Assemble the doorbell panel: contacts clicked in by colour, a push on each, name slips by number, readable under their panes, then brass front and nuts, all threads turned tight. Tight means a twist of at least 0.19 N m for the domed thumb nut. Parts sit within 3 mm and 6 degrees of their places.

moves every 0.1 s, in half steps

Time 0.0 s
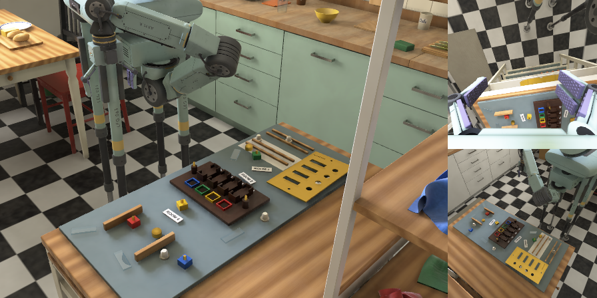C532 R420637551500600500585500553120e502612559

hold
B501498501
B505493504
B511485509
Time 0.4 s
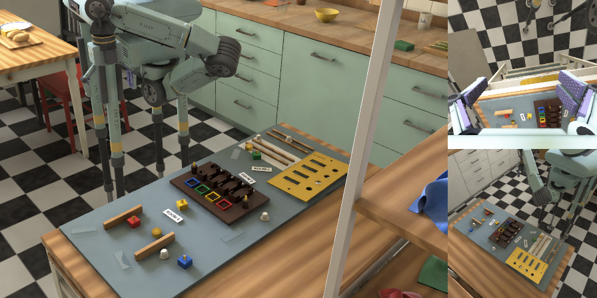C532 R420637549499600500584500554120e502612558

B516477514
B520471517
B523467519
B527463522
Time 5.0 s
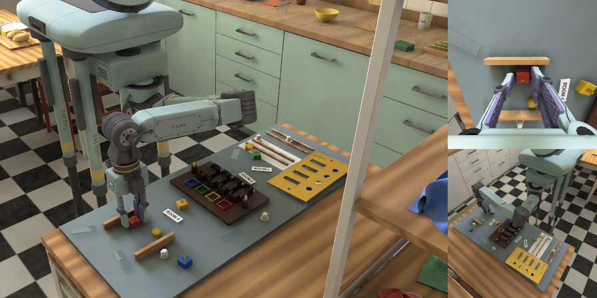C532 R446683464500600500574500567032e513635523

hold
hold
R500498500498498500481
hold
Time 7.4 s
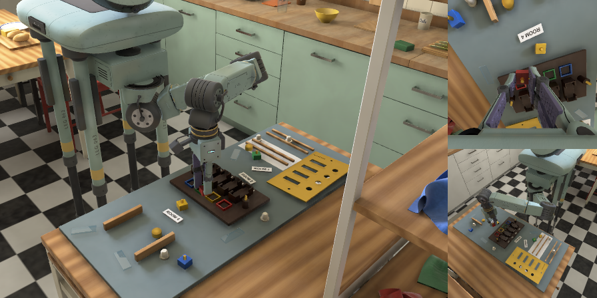C532 R494667477500600500454500589023e521623560

R572522521500444500500
R552526515500458500500e508512527
R530528508500476498500e513526512
R513528501500490498500e512530499
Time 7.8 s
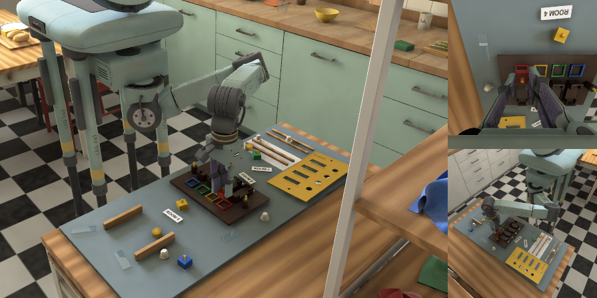C532 R503672480500600499433500574023e523626566

R502522500e508520498
R500514500e503510497
hold
hold
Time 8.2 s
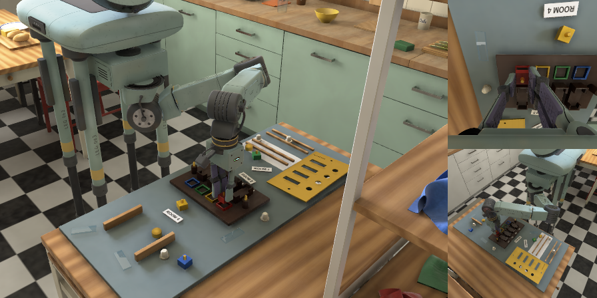C532 R504675480500600499432501573023e524629566

R500500500
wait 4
R500502500
R500506500
R500512500
R500514498
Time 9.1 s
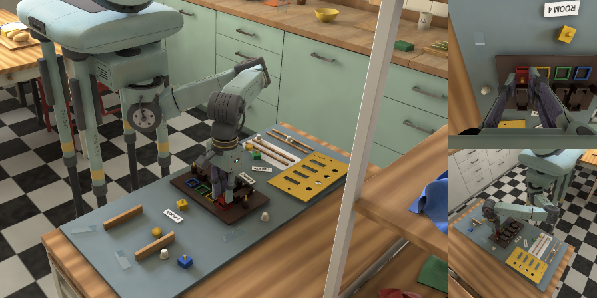C532 R504676480500600500432501574023e524629566

R500516498
R500516500
R500512500
R500510500
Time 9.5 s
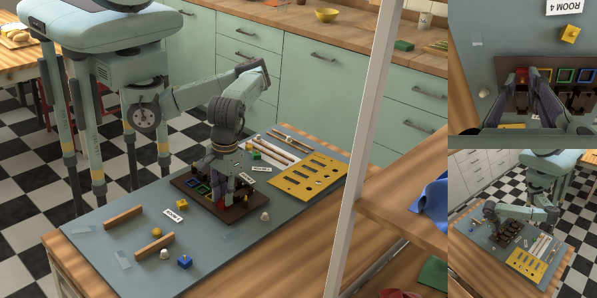C532 R503679480500600499432501573023e525630566

R500508500502500502500
hold
R500502500500500500500
hold
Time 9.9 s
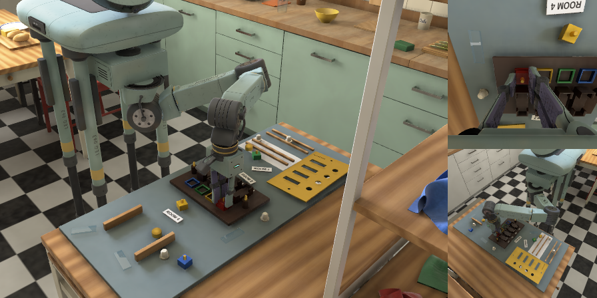C532 R504679480500600500432500573023e525631566

R500504500
R500508500
R500512500
R500516500
R500520500
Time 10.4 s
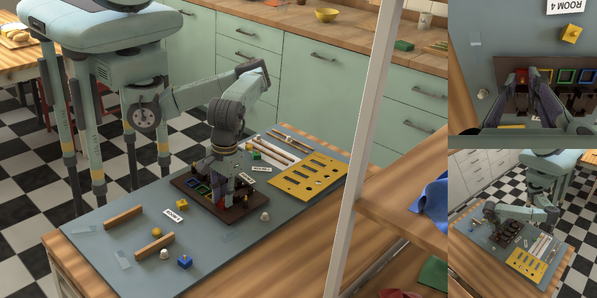C532 R503680480500600500432500573023e525631566

hold
hold
R500514500
R500508500502500500510
R500506500502500500508
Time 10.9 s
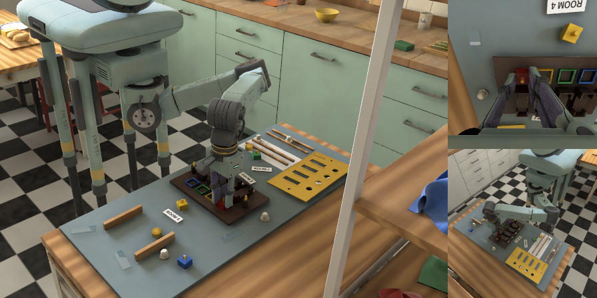C532 R504680480500600500432500573026e525631566

R500502500500500500500
hold
hold
hold
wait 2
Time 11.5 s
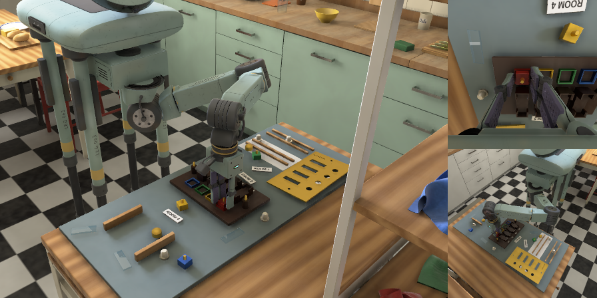C532 R504680480500600500432500573031e525631566

R500490498
R498480498
R492466500500502500500
R482456502500506500509
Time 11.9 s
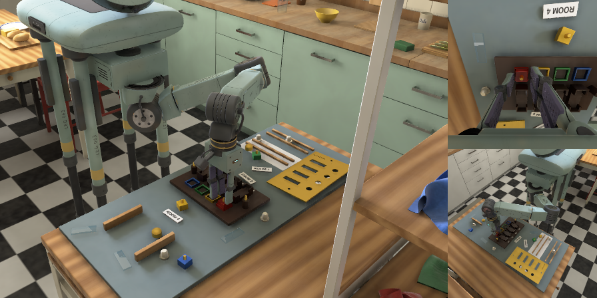C532 R502675479500600500433500574031e524629566

R458452503500512500500
R433458504500520500500
R417478506500526500500
R413500507500526502500
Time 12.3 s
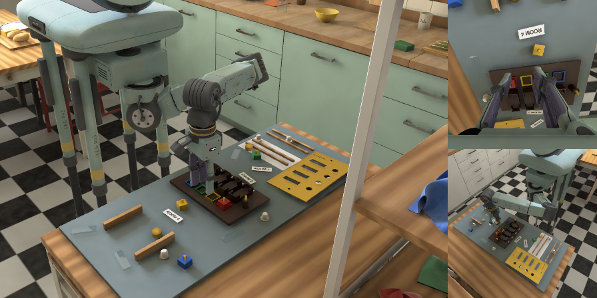C532 R488668480501600500445501584041e522625563

R417518506500524502500
R436528506500520500500
R460532503500514500500
R482530502500506502500
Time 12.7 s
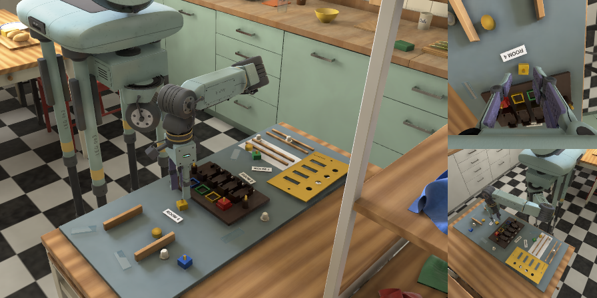C532 R476674481501600500456501590041e522625558

R494522501
R498514500
R500508500
hold
